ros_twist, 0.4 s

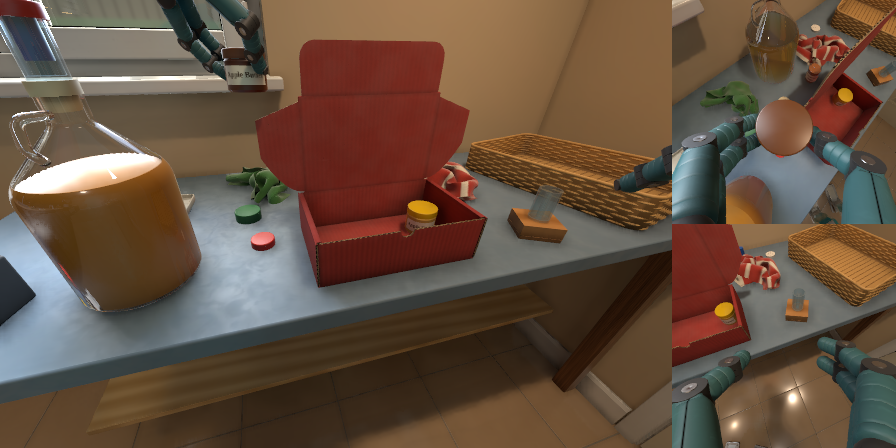R 484 -254 192, 72 10 -68, 14 -99 1, 74, tips 0 -46 146, 12 45 147, -12 45 147. L 574 228 283, 56 -25 -79, -37 -93 3, 45, tips 0 31 145, 12 -32 146, -12 -30 146. Base. Head 12 32. Camera 196 18 287, 83 17 -53, 21 -98 0

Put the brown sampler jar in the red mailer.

right_twist: {linear: {x: 0.000, y: 0.000, z: 0.000}, angular: {x: 0.00, y: 0.00, z: 0.00}}
right_gripper: {position: 0.074}
right_thumb: {thumb_x: 0.000, thumb_y: 0.000, thumb_z: 0.000}
right_index: {index_x: 0.000, index_y: 0.000, index_z: 0.000}
right_middle: {middle_x: 0.000, middle_y: 0.000, middle_z: 0.000}
left_twist: {linear: {x: -0.020, y: -0.207, z: -0.090}, angular: {x: -0.05, y: -0.16, z: 0.05}}
left_gripper: {position: 0.030}
left_thumb: {thumb_x: 0.000, thumb_y: 0.000, thumb_z: 0.000}
left_index: {index_x: 0.000, index_y: 0.000, index_z: 0.000}
left_middle: {middle_x: 0.000, middle_y: 0.000, middle_z: 0.000}
cmd_vel: {linear: {x: 0.000, y: 0.000}, angular: {z: 0.000}}
head: {pan: 0.00, tilt: 0.00}
